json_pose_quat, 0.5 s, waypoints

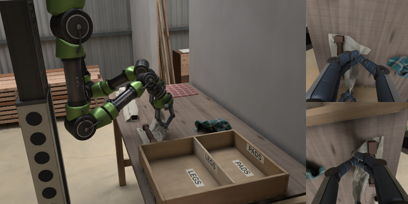R 446 -116 117, 4 -1 -100, -100 4 -4, 0, tips 0 -7 146, 12 5 148, -12 6 147. L 465 65 132, 3 1 -100, 100 -2 3, 0, tips 0 7 146, 12 -4 147, -12 -4 147. Base. Camera 96 -1283 685, 23 91 -35, 96 -26 -4
{"right": {"position": [0.446, -0.116, 0.117], "rotation": [0.010, -0.692, 0.721, -0.019], "gripper": 0.000, "thumb": [0.000, -0.007, 0.146], "index": [0.012, 0.005, 0.148], "middle": [-0.012, 0.006, 0.147]}, "left": {"position": [0.465, 0.065, 0.132], "rotation": [0.007, 0.715, 0.699, 0.012], "gripper": 0.000, "thumb": [0.000, 0.007, 0.146], "index": [0.012, -0.004, 0.147], "middle": [-0.012, -0.004, 0.147]}, "base": [0.000, 0.000, 0.000]}

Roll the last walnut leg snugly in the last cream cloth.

{"right": {"position": [0.470, -0.116, 0.096], "rotation": [0.008, -0.689, 0.724, -0.012], "thumb": [0.000, 0.001, 0.143], "index": [0.012, -0.002, 0.145], "middle": [-0.012, -0.001, 0.144]}, "left": {"position": [0.491, 0.064, 0.109], "rotation": [0.001, 0.720, 0.694, 0.005], "thumb": [0.000, -0.001, 0.142], "index": [0.012, 0.002, 0.144], "middle": [-0.012, 0.002, 0.144]}}
